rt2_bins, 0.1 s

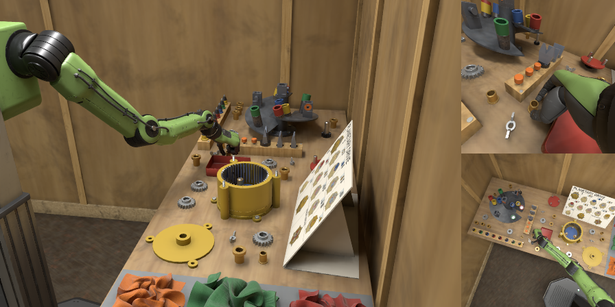R 636 -432 27, 32 18 -93, 47 -88 0, 12, tips 15 28 124, 15 66 126, 6 44 73, -10 40 66. Base. Camera -825 -1001 782, 84 32 -44, 35 -94 -2

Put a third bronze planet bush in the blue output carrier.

0 128 128 128 128 128 128 238 128 132 128 128 123 128 128 127 128 128 128 128 128 128 128
